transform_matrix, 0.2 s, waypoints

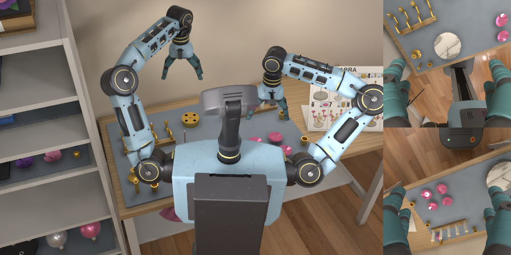R 319 -141 382, 0 0 -100, 0 100 0, 112, tips 19 -66 131, 19 66 131, -19 66 131, -19 -66 131. L 442 163 460, 0 0 -100, 0 -100 0, 112, tips 19 66 131, 19 -66 131, -19 -66 131, -19 66 131. Base. Camera -734 44 1285, 73 6 -68, 5 -100 -3
right matrix: -1.000 0.000 -0.002 0.319 0.000 1.000 0.001 -0.141 0.002 0.001 -1.000 0.382; gripper: 0.112; thumb: 0.019 -0.066 0.131; index: 0.019 0.066 0.131; middle: -0.019 0.066 0.131; ring: -0.019 -0.066 0.131
left matrix: 1.000 -0.002 -0.003 0.442 -0.002 -1.000 0.000 0.163 -0.003 0.000 -1.000 0.460; gripper: 0.112; thumb: 0.019 0.066 0.131; index: 0.019 -0.066 0.131; middle: -0.019 -0.066 0.131; ring: -0.019 0.066 0.131
base: 0.000 0.000 0.000

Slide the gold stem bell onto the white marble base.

right matrix: -1.000 0.000 -0.001 0.319 0.000 1.000 0.000 -0.140 0.001 0.000 -1.000 0.382
left matrix: 1.000 -0.003 -0.002 0.442 -0.003 -1.000 0.000 0.164 -0.002 0.000 -1.000 0.461
base: 0.001 -0.004 0.018
